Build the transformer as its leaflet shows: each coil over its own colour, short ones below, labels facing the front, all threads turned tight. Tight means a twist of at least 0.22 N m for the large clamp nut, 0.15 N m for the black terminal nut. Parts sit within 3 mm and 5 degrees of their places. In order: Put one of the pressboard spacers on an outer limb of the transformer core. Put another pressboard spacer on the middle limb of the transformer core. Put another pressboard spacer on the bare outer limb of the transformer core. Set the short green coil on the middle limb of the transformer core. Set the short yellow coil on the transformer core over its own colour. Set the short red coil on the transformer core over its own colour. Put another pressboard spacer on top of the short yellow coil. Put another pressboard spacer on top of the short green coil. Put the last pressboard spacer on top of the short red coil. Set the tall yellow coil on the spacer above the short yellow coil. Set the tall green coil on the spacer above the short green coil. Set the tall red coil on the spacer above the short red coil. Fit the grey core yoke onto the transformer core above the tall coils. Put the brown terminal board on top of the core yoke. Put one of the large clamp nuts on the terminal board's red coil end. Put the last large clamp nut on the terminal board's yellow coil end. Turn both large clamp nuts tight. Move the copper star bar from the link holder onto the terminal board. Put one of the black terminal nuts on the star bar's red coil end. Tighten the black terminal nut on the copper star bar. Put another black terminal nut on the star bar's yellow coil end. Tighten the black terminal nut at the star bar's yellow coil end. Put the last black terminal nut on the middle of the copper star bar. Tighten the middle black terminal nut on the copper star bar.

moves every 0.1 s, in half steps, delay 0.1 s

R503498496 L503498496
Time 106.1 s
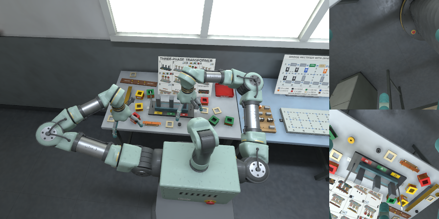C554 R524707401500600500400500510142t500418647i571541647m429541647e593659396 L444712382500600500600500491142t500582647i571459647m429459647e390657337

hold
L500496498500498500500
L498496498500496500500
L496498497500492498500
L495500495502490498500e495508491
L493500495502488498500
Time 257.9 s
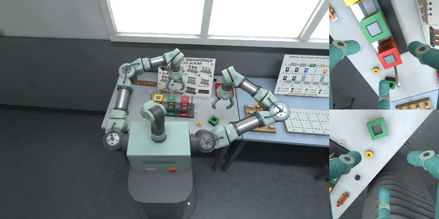C554 R576731428500600500502500400072t500456647i538522646m462522647e625690383 L508731467501600501500499600076t500545646i540477647m460477647e441679441

B509530573
B509529573
B508527569
B507525562
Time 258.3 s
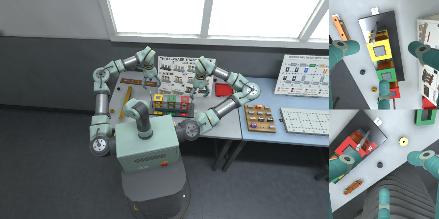C554 R543731449500600500523500403072t500456647i538522646m462522647e602690414 L469731472501600501479499598076t500545646i540477647m460477647e410679432

B507521552
B506516540
B504511527
B501505512
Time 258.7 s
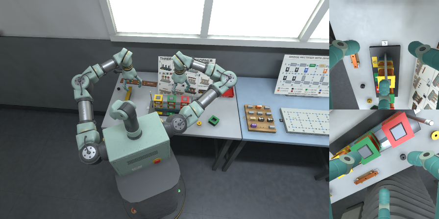C554 R516731459500600500538500408072t500456647i538522646m462522647e580690434 L439731470501600501464499593076t500545646i540477647m460477647e388679422

hold
hold
hold
hold
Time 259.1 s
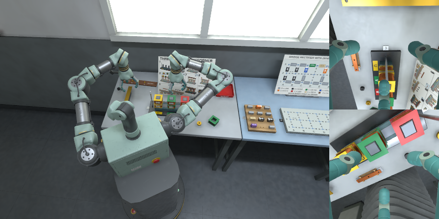C554 R514731460500600500540500409072t500456647i538522646m462522647e577690437 L436731469500600501462499592076t500545646i540477647m460477647e385679420

hold
hold
hold
hold
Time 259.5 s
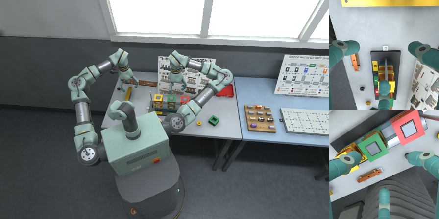C554 R513731460500600500540500409072t500456647i538522646m462522647e577690437 L435731470501600501462499592076t500545646i540477647m460477647e385679420

E499500
L498498497 E486500
E459500
E425500
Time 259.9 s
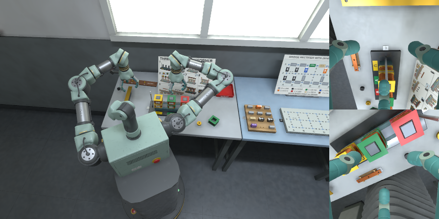C554 R513731460500600500540500408072t500456647i538522646m462522647e577690437 L436731469500600501462499592076t500545646i540477647m460477647e385679420

E393500
E370500
E361500
E365500
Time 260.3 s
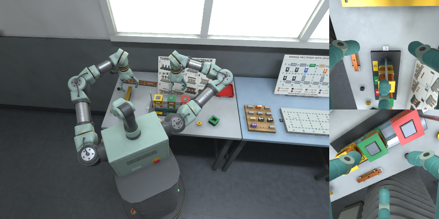C554 R513731460500600500540500409072t500456647i538522646m462522647e577690437 L436731469500600501462499592076t500545646i540477647m460477647e385679420

E384500
E415500
hold
hold
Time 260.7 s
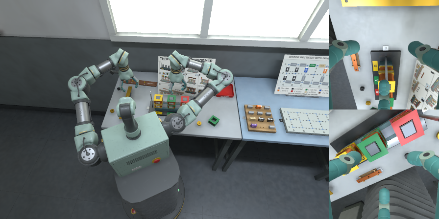C554 R513731460500600500540500408072t500456647i538522646m462522647e577690437 L436731469500600501462499592076t500545646i540477647m460477647e385679420

hold
hold
hold
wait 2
R481506513500492500500 L490516492500486500500t500495501i495502500m504502500
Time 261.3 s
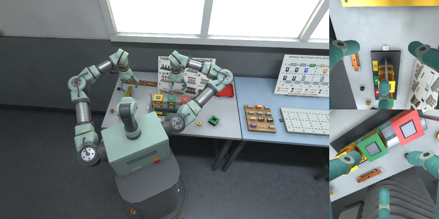C554 R513731460500600500540500409072t500456647i538522646m462522647e577690437 L436731469500600501462499592076t500545646i540477647m460477647e385679420

R461514533500484500500t500504499i495497499m505497499 L480538487500468500500
R432528558500474500500t500503500i497498500m503498500 L467568483500446500500t500495500i495502500m504503500
R411538575500466500500t500504500i495497500m505497500 L457588478500432500500i497502499m503502499
R397544584500460500500t500509499i489494498m511494498 L453602474500422500500t500493498i492505498m509505498
